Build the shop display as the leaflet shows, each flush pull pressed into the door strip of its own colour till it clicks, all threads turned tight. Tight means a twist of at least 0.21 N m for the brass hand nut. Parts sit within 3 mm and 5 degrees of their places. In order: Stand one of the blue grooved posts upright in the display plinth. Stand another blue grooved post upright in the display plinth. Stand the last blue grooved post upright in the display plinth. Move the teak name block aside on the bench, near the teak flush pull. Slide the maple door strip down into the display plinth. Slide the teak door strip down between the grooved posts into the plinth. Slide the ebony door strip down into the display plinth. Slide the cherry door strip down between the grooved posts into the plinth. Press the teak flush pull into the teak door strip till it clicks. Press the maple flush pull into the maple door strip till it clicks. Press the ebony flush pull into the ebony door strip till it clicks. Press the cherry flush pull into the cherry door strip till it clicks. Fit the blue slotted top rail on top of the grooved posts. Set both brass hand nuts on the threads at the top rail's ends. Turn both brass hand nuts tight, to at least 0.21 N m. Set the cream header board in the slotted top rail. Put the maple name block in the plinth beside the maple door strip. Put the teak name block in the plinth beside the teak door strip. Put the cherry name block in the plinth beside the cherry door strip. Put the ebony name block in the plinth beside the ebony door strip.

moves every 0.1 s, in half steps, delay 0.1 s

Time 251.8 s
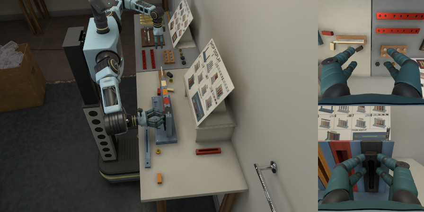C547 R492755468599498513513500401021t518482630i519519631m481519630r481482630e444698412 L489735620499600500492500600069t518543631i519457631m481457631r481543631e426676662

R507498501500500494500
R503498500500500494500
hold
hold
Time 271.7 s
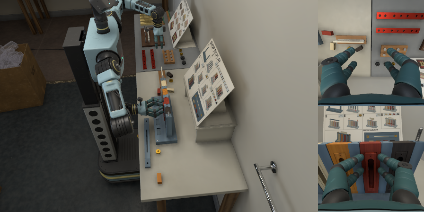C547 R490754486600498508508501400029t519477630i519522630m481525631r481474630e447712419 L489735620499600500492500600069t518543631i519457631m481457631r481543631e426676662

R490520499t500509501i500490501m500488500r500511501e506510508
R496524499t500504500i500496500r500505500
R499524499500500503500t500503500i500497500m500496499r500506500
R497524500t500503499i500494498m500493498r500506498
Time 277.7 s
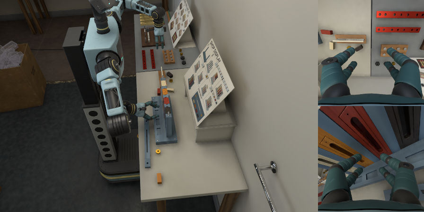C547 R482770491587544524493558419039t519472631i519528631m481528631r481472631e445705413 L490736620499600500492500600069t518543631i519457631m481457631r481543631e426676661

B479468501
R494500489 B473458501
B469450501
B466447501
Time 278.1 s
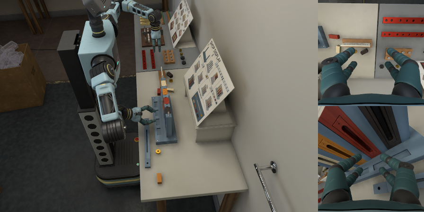C547 R474770476587544524493558419039t519472631i519528631m481528631r481472631e436704396 L482736605499600500491500600069t518543631i519457631m481457631r481543631e416676644

B465446501
B467449501
B472455502
B477464501
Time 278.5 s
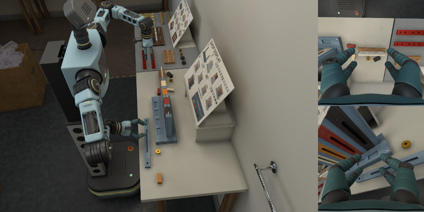C547 R462770453587544524493559419039t519472631i519528631m481528631r481472631e425705375 L469735582499600500491500600069t518543631i519457631m481457631r481543631e404676622

B484475501
B492487500
hold
hold
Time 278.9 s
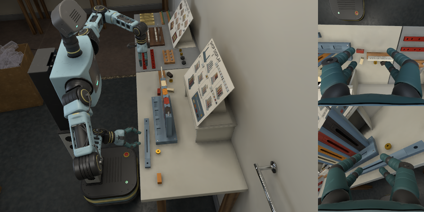C547 R457770443587543525494559419039t519472631i519528631m481528631r481472631e421705367 L464735572499600500491500600069t518543631i519457631m481457631r481543631e400676614

hold
hold
hold
hold
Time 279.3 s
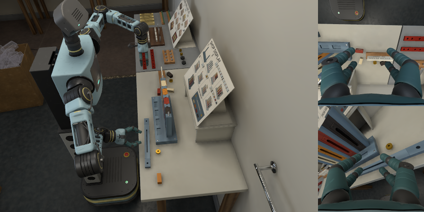C547 R458770445587544524494558419039t519472631i519528631m481528631r481472631e421705368 L465736574499600500491500600069t518543631i519457631m481457631r481543631e401676615

hold
hold
hold
hold
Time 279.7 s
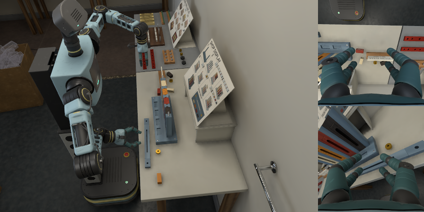C547 R458770444587544525493558419039t519472631i519528631m481528631r481472631e421704368 L465736574499600500491500600069t518543631i519457631m481457631r481543631e401676615

hold
R510502504513506510500
R523504511524514521500
R540508519540530539500
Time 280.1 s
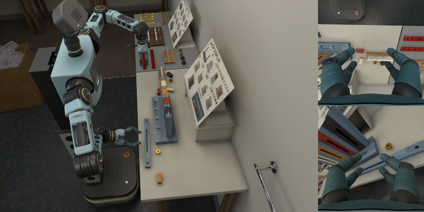C547 R459770445586545525491561421039t519472631i519528631m481528631r481472631e422704368 L464736573499600500491500600069t518543631i519457631m481457631r481543631e401676615

R549510524548544551500
R550512526545556563500
R543512527538564570500
R529510525526566577500
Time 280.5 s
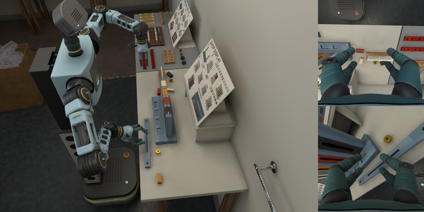C547 R468773449572568515446568451039t519472631i519527631m481528631r481472631e428706370 L465736574499600500491500600069t518543631i519457631m481457631r481543631e401676615

R515508525516564585500
R500504523509556589500
R492500520506550586500
R489496517503540575500
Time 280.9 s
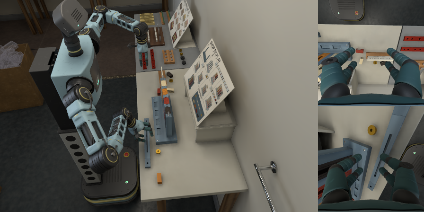C547 R469775452539592503410539479039t519472631i519527631m481528631r481472631e438709377 L465736574499600500491500600069t518543631i519457631m481457631r481543631e401676615

R489496512503530558500
R492498506501516537500
hold
hold
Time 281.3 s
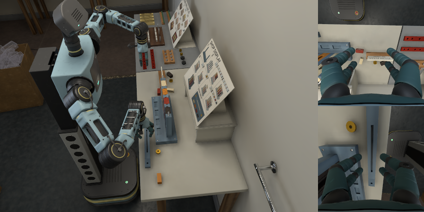C547 R467775455508600500400508495039t519472631i519527631m481528631r481472631e443710381 L465736574499600500491500600069t518543631i519457631m481457631r481543631e400676615

hold
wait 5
R500500497
hold
hold
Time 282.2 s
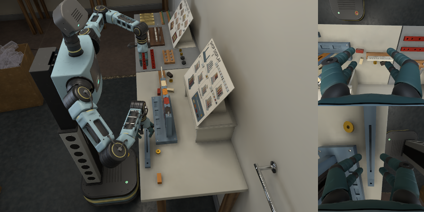C547 R467775454507600500400507495039t519472631i519527631m481528631r481472631e443710381 L464736574499600500491500600069t518543631i519457631m481457631r481543631e400676615

R499500499
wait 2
R501500476500500503500t500497500i500504500m500504500r500497500
R503500450500500506500
R507500421500500508500m500503500
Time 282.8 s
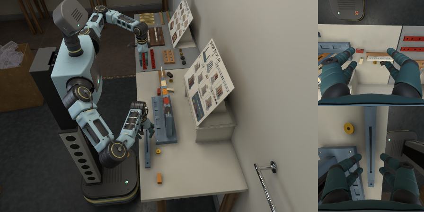C547 R468775450505600500400505495044t519470631i519530631m481530631r481470631e441708379 L465736574499600500491500600069t518543631i519457631m481457631r481543631e400676615

R509498406502500510500
R509498409500500508500
R508498425500500506500
R505500455499500504500
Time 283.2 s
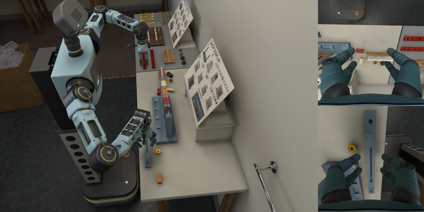C547 R470775436501600501400501495045t519470631i519531631m481531631r481470631e435700371 L464736573499600500491500600069t518543631i519457631m481457631r481543631e400676615

hold
hold
hold
hold
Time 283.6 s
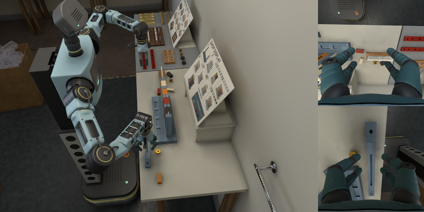C547 R470775434500600500400500495045t519470631i519531631m481531631r481469631e434699370 L465736574499600500491500600069t518543631i519457631m481457631r481543631e401676615

hold
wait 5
R497512500
R497526500
R497546500
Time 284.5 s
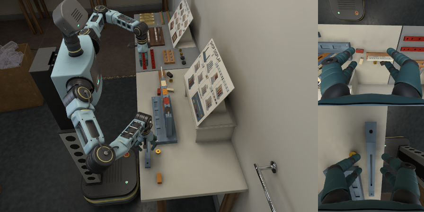C547 R470777434500600500400500495045t519470631i519531631m481531631r481469631e434700370 L464736574499600500491500600069t518543631i519457631m481457631r481543631e401676615

R497556500
R497560500
R497556500
R499544499
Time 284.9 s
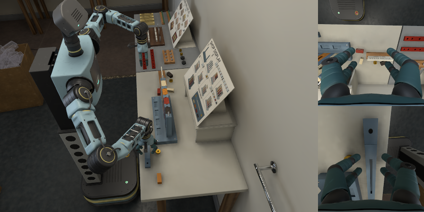C547 R470788434499600500400499495045t519470631i519531631m481531631r481469631e434704372 L465736574499600500491500600069t518543631i519457631m481457631r481543631e401676615

R497532500
R499518499
hold
hold
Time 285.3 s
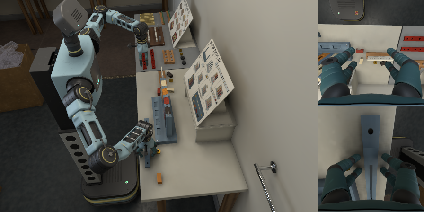C547 R470791434500600500400500495045t519470631i519531631m481531631r481469631e435706373 L464736574499600500491500600069t518543631i519457631m481457631r481543631e400676615

Rt500505500i500494500m500494500r500505500
Rt500512500i500488500m500488500r500512500
Ri500488500m500488500
Rt500503500i500494499m500495499r500505500
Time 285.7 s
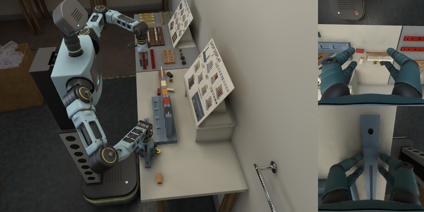C547 R470791434500600500400500495028t519478631i519523631m481522631r481478631e435706373 L464736574499600500491500600069t518543631i519457631m481457631r481543631e400676615

Rt500509497i500483494m500484494r500515495
Rt500518492i500471486m500471486r500528487
Rt500524489i500465481m500465481r500535481
Rm500466482
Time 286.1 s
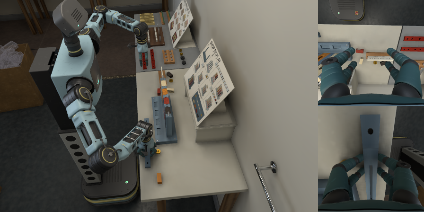C547 R470791434500600500400500495024t519480630i519520630m481520630r481480630e434706373 L465736574499600500491500600069t518543631i519457631m481457631r481543631e401676615

hold
hold
R499476499
R497454500e503474489
R499434501
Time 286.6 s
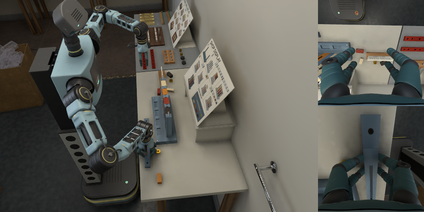C547 R470789434500600500400500495023t519480630i519520630m481520630r481480630e434704372 L465736574499600500491500600069t518543631i519457631m481457631r481543631e401676615

R500426503
R503412517
R509398534501498501500
R517386558501494501500
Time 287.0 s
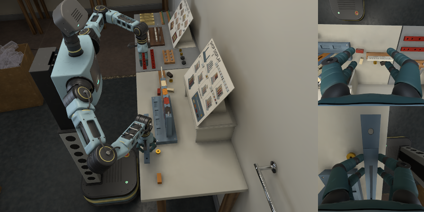C547 R470776435500600500400500495023t519480630i519520630m481520630r481480630e436699371 L464736573499600500491500600069t518543631i519457631m481457631r481543631e401676615

R524378579501492501500
R530376593501490501500
R535378600500490500500
R540382602500490500500
